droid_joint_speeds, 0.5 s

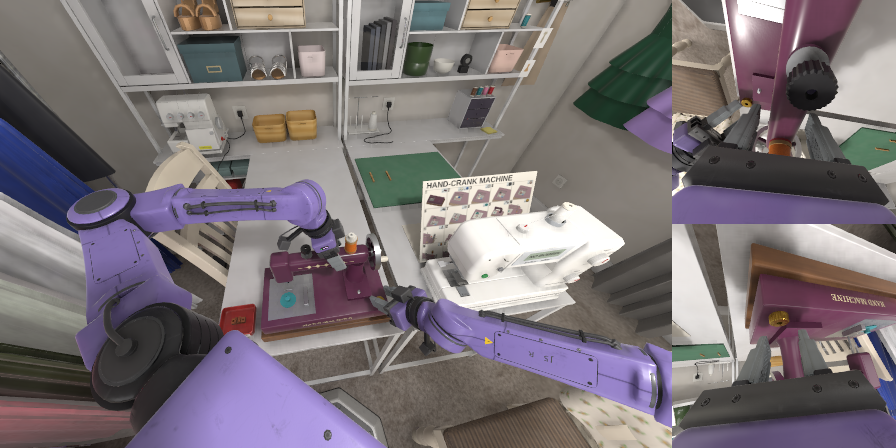R joints 96 29 60 120 30 30 -131, 411 75 133, 27 68 -69, -93 37 0, 40. L joints 98 80 82 135 -67 -82 29, 412 217 225, 22 -26 -94, 76 65 0, 63. Torso joints 762. Base. Camera 118 42 717, 58 35 -74, 52 -85 0

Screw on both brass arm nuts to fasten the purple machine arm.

[0.00, 0.00, 0.00, -0.01, 0.01, -0.01, 0.00, 0.57, 0.29, -0.03, 0.03, -0.23, 0.60, -0.56, 0.80, 0.35, 0.000, 0.000, 0.000, 0.000]
